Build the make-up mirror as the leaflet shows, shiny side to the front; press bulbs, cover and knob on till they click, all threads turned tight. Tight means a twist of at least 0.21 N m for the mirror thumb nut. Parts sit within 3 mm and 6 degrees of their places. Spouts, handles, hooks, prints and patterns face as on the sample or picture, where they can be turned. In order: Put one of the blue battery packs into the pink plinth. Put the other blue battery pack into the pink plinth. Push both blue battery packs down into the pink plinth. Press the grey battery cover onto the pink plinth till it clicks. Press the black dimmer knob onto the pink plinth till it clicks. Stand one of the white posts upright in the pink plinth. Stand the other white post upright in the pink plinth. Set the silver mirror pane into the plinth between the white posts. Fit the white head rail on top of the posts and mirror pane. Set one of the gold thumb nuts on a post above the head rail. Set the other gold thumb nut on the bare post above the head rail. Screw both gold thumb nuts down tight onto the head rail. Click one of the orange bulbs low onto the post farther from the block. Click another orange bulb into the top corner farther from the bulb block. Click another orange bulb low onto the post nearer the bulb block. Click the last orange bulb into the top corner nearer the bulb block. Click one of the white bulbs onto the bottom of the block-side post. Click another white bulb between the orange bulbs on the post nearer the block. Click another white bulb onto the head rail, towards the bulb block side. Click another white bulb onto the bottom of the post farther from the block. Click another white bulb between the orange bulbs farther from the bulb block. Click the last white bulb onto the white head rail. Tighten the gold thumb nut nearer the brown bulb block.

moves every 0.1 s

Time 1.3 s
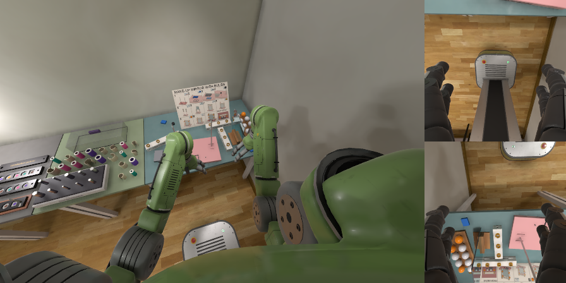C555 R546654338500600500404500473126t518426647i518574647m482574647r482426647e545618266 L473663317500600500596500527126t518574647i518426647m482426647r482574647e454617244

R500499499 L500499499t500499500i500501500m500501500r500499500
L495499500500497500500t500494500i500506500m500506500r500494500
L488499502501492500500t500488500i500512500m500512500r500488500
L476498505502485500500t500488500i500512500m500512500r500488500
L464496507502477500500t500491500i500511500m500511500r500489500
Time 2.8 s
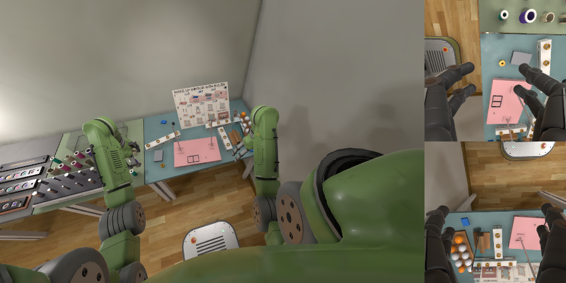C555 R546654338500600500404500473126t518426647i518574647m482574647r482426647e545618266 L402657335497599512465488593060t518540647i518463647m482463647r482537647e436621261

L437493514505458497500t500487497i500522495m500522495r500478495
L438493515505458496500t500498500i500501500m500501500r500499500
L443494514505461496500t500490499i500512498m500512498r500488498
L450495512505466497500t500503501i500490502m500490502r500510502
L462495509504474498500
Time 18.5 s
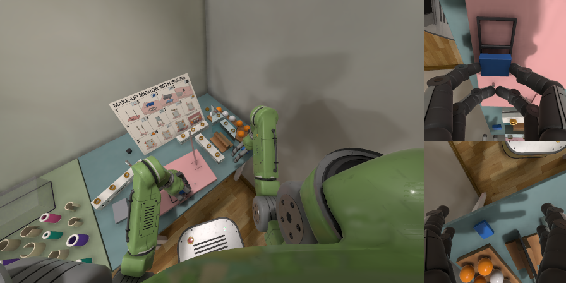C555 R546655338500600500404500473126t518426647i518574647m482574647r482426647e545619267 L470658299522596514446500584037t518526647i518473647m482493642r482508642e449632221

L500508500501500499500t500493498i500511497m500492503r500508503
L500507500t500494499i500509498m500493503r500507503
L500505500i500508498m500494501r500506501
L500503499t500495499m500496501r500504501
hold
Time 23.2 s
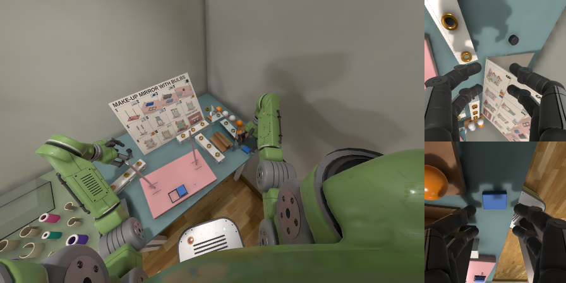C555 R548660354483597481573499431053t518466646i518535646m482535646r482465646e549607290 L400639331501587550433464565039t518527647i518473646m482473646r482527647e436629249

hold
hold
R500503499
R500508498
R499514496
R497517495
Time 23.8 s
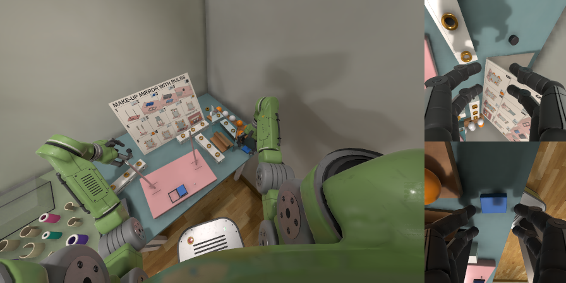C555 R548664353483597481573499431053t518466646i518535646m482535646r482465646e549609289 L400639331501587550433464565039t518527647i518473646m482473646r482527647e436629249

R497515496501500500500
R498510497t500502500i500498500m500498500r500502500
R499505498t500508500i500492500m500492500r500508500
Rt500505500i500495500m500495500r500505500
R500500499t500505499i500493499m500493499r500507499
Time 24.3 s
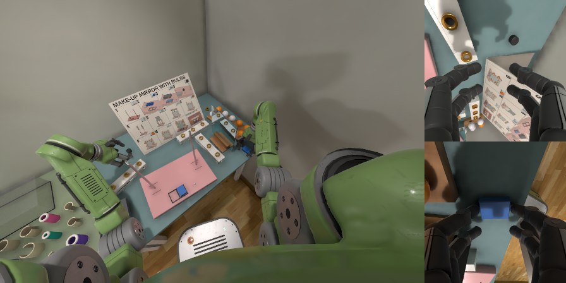C555 R547668352483597481573500431042t518471646i518529646m482529646r482471646e549613288 L400639331501587550433464565039t518527647i518473646m482473646r482527647e436629249

Rt500501500i500499500m500499500r500501500
Rt500504500i500496500m500496500r500504500
Rt500499501i500501501m500497501r500503501
Rm500496501r500504501
Rt500502500i500497500m500498500r500502500
Rt500510498i500486497m500489497r500511497
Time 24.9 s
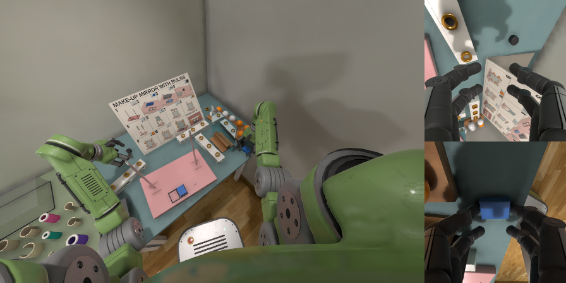C555 R547668352483597481573500431040t518472647i518528647m482524647r482476647e549613287 L400639331501587550433464565039t518527647i518473646m482473646r482527647e436629249

Rt500517495i500477493m500481493r500519493
Rt500518494i500475491m500479492r500521492
R500495499t500519494i500474491m500484494r500516494
R500490500m500492497r500508497
R499480502501502498500t500517495i500476492m500498500r500502500
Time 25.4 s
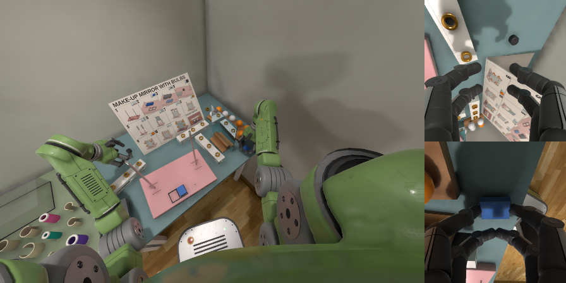C555 R547665352483597482573500431036t518475646i518527646m482506640r482494640e549612288 L400639331501587550433464565039t518527647i518473646m482473646r482527647e436629249

R498470507503506496500t500514496i500480494m500501501r500499501
R493460519506510493500t500512497i500483495m500503502r500497502
R488455531507513490500t500511497i500485496m500505502r500495502
R484456541507513490500t500509497i500488497m500507502r500493502
R481460546506511492500t500508498i500490498m500507502r500493502
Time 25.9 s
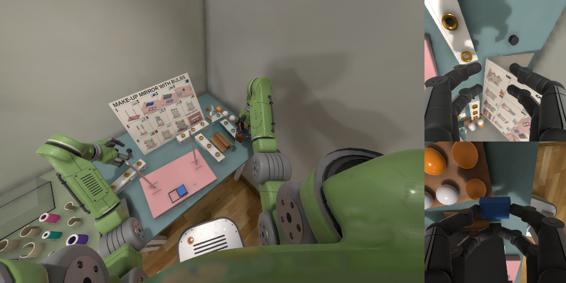C555 R542644368495600494557498418037t518474647i518527647m482512643r482488643e546603295 L400639332501587550433464565039t518527647i518473646m482473646r482527647e436629250

R477463547506510493500m500506502r500494502e486471539 Le500501501
R474466547506509494500t500511497i500485496m500499500r500501500
R470468546506508495500t500515496i500478493m500491497r500509497
R466469543505508495500t500517495i500476492m500488495r500512495
R462469541505507496500m500491496r500509496e475469536 Le499501501
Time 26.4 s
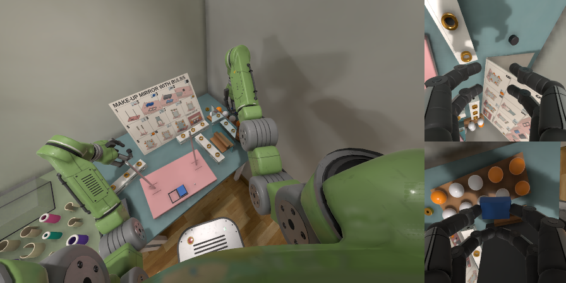C555 R526627393506600502543499410036t518475647i518527647m482507641r482493641e536588317 L400640331501587550433464565039t518527647i518473646m482473646r482527647e436630249

R458470538505506497500t500513496i500480494m500500501r500500501
R453472531505505498500t500510497i500484496m500505502r500495502
R448474523505504498500t500508498i500487497m500508503r500492503 L500499499
R444477512504503499500t500507499i500490498m500509503r500491503
R441479502503502501500t500506499i500491498m500508503r500492503
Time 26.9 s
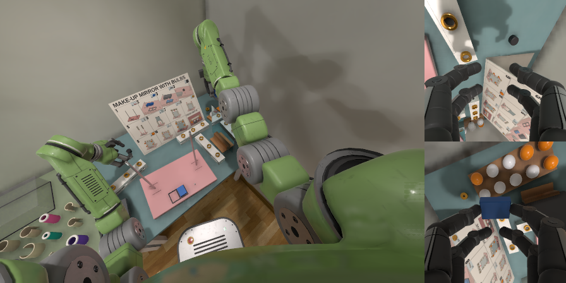C555 R499613406510599507536503407037t518474647i518527647m482515644r482485644e520571330 L400639331501587550433464565039t518527647i518473646m482473646r482527647e436630249

R441484488502501503500
R444489477501500503500i500490498m500501500r500499500
R448494466500499504500
R453497458499498504500t500507498
R459502452498498505500t500508498i500489498m500499500r500501500
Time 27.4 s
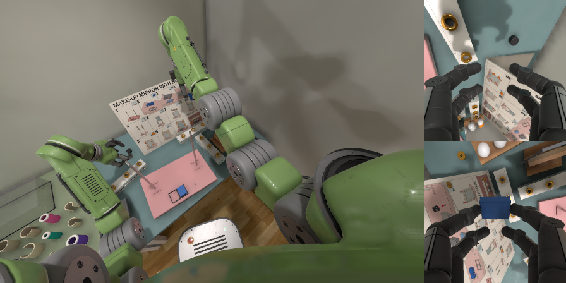C555 R470609391504600508536506407037t518474647i518528647m482517645r482483645e507569324 L400640331502587550433464565039t518527647i518473646m482473646r482527647e436630249

R464504448498497505500t500509498i500487497m500498500r500502500
R470507444498497505500t500509497i500486496m500497499r500503499
R473509442497497504500i500487496m500498499r500502499
R477511441497497504500t500507498i500489497m500501500r500499500
R481513440496496504500i500491498m500503501r500497501
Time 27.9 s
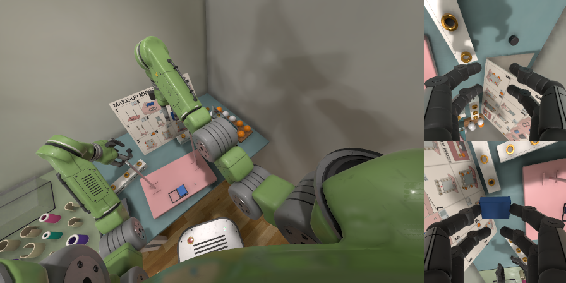C555 R454614361495600505540507409037t518474647i518527647m482515644r482485644e504581306 L400640331502587550433464565039t518527647i518473646m482473646r482527647e436630249

R485516439496496504500t500509498i500486497m500499500r500501500
R488517439496496504500t500510497i500485496m500497499r500503499
R492519439496496504500t500511497i500483495m500495498r500505498
R495521439496496504500t500510497i500485496m500497499r500503499
R499524440496496504500i500486497m500500501r500500501
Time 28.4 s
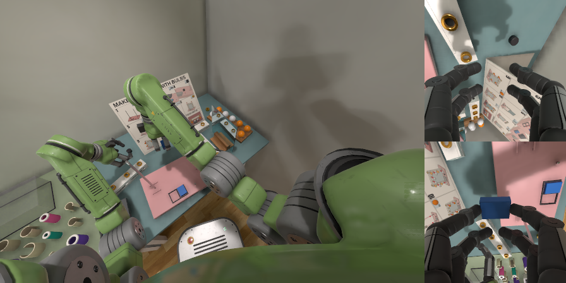C555 R448623329487599500546506412037t518474647i518527647m482512643r482488643e509594287 L400640331502587550433464565039t518527647i518473646m482473646r482527647e436630250

R502526441496497504500t500509498i500488497m500502501r500498501 Le501496499
R505529442496497504500t500508498i500489497m500504501r500496501
R508532444495496503500t500506499i500491498m500505501r500496501
R512537448495496503500t500505499i500492498m500505501r500495501
R515541453495496503500t500506499i500491498m500502501r500498501
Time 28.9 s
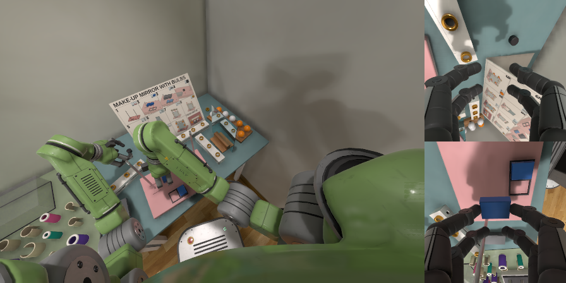C555 R451640300480598493551504414038t518474647i518528647m482517645r482483645e520614272 L400640332502587550433464565039t518527647i518473646m482473646r482527647e437629249

R515541463495497502500t500508498i500488497m500499500r500501500
R513538473496497502500t500511497i500485496m500495498r500505498
R509530485497498501500t500510497
R505520493497499501500t500509497i500487497m500498499r500502499
R503510498t500508498i500489497m500501501r500498501
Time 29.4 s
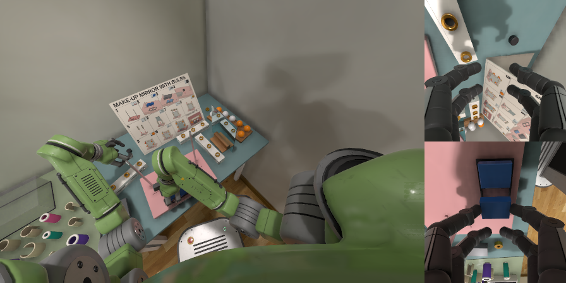C555 R455656290478597486554500416037t518474647i518527647m482514644r482487644e530629265 L400640332502587550433464565039t518527647i518473646m482473646r482527647e436629249

R502504499t500507498m500503501r500497501
Rm500502501r500498501
hold
Rt500508498i500488497m500499500r500501500
Rt500509497i500486496m500498499r500502499
Ri500486497
Rt500509498
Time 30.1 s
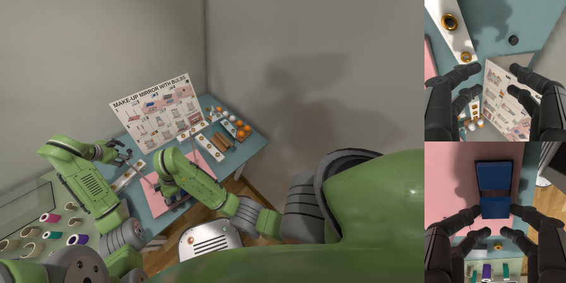C555 R456657289478597486554500416037t518474647i518527647m482514644r482486644e530630265 L400640332502587550433464565039t518527647i518473646m482473646r482527647e437629249

Rt500510497i500485496m500498499r500502499
Rt500512497i500482495m500495499r500504499
Ri500483495m500496499
Rt500511497i500484496m500498500r500502500
Rt500509498i500486497m500502501r500498501
Rt500507498i500489497m500505501r500495501
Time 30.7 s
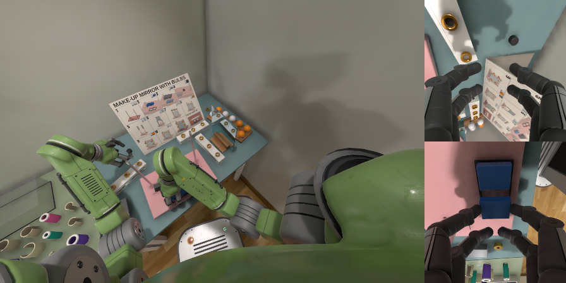C555 R456657290478597486554500416037t518474647i518527647m482511643r482488643e530630265 L400640332502587550433464565039t518527647i518473646m482473646r482527647e436629249

R502499499t500506499i500490498m500506502r500494502
Rt500506499i500492498m500506502r500494502
R501502500
R501508500t500507498i500490498m500501500r500499500
R501510500i500491498m500501500
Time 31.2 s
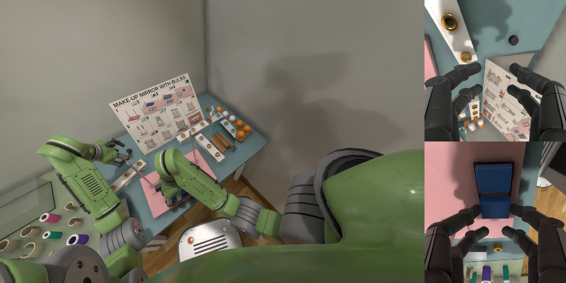C555 R456659290478597486554500416037t518474647i518528647m482517645r482482645e531631265 L400640332501587550433464565039t518527647i518473646m482473646r482527647e436629249

R501509500t500506498
R501506500t500507499i500490498m500499500
Rt500509498i500486496m500496499r500504499
Rt500511497i500483495m500493498r500506498
Rt500510497i500485496m500496499r500504499
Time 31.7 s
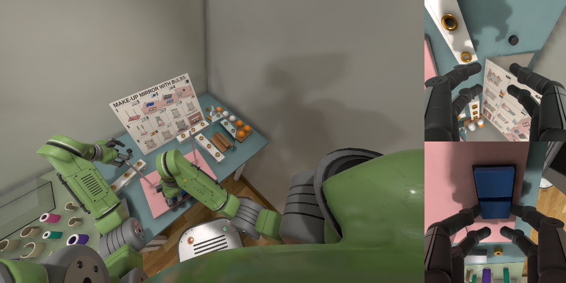C555 R456661290478597486554500416037t518474647i518527647m482513644r482486644e531633265 L400640332501587550433464565039t518527647i518473646m482473646r482527647e436629249

Rt500508498i500488497m500501500r500499500
Rt500504499i500494499m500502501r500498501
R501499499t500499500i500499500
Ri500501500m500501500r500499500
R501499499t500498500i500501500m500502500r500498500
Rt500498500i500502500m500503500r500497500
Rt500497500i500503500m500504500r500496500
R501496500t500502499i500492499m500500502r500500502
